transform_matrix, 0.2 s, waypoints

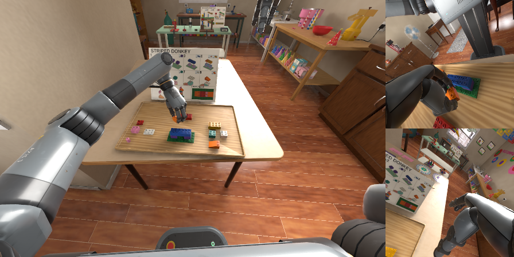R 644 -242 1152, 0 0 -100, 95 -30 0, 96, tips 17 -13 122, 29 106 123, 6 107 125, -18 107 121. L 588 52 813, 0 -1 -100, 75 66 0, 26, tips 16 -25 123, 25 -67 125, 6 -67 124, -13 -42 57. Base. Camera 130 -4 1224, 68 -3 -73, -5 -100 0
right matrix: 0.305 0.952 -0.001 0.644 0.952 -0.305 0.000 -0.242 0.000 -0.001 -1.000 1.152; gripper: 0.096; thumb: 0.017 -0.013 0.122; index: 0.029 0.106 0.123; middle: 0.006 0.107 0.125; ring: -0.018 0.107 0.121
left matrix: -0.661 0.750 0.003 0.588 0.750 0.661 -0.011 0.052 -0.010 -0.005 -1.000 0.813; gripper: 0.026; thumb: 0.016 -0.025 0.123; index: 0.025 -0.067 0.125; middle: 0.006 -0.067 0.124; ring: -0.013 -0.042 0.057
base: 0.000 0.000 0.000

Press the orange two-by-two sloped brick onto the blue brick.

right matrix: 0.304 0.953 -0.001 0.644 0.953 -0.304 0.001 -0.242 0.000 -0.001 -1.000 1.152
left matrix: -0.421 0.907 0.001 0.576 0.907 0.421 -0.002 0.043 -0.003 0.000 -1.000 0.816; gripper: 0.011; thumb: 0.019 -0.049 0.116; index: 0.024 -0.055 0.121; middle: 0.006 -0.056 0.120; ring: -0.013 -0.042 0.056
